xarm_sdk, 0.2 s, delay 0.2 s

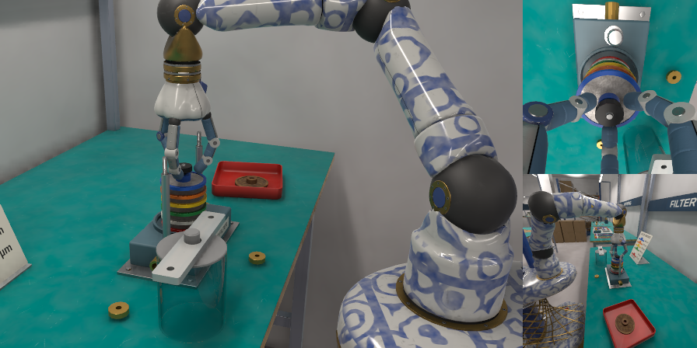R 476 -192 160, 0 0 -100, -71 70 0, 34, tips 0 -24 147, 22 12 147, -22 12 146. Base. Camera 393 639 475, -6 -93 -36, -100 4 5
arm.set_servo_cartesian([476.4, -191.9, 159.7, 180.0, -0.3, -134.7])
arm.set_gripper_position(201)
arm.move_thumb(0.0, -24.2, 146.5)
arm.move_index(21.6, 12.4, 146.9)
arm.move_middle(-22.1, 12.4, 146.4)
base.move(0.0, 0.0, 0.0)

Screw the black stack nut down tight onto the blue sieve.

arm.set_servo_cartesian([476.9, -191.6, 158.6, 180.0, -0.3, -122.9])
arm.set_gripper_position(71)
arm.move_thumb(0.0, -17.2, 144.7)
arm.move_index(12.2, 7.0, 144.1)
arm.move_middle(-13.8, 8.2, 144.4)
base.move(-0.1, 0.0, 0.0)
